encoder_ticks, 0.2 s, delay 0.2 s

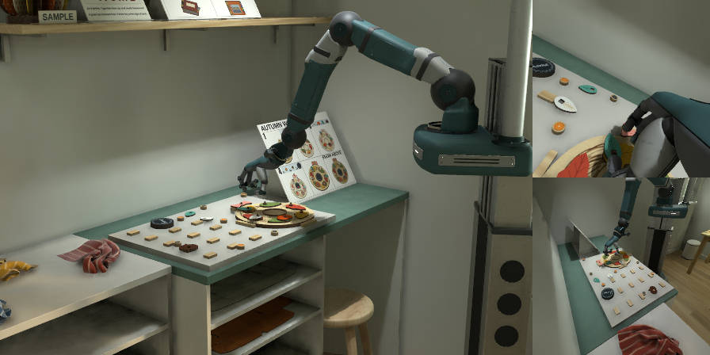R joints 23 57 102 -21 23, 626 -207 92, 20 17 -97, 76 -65 4, 24, tips 16 20 106, 16 74 108, 6 44 74. Torso joints 767. Base. Camera 355 1946 676, 10 -97 -24, -99 -10 0
2306,2698,3211,1808,2304,24,16,20,106,16,74,108,6,44,74,767,0,0,2048

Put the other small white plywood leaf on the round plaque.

2236,2825,2976,1896,2449,24,17,20,107,16,74,108,6,44,73,767,0,0,2048
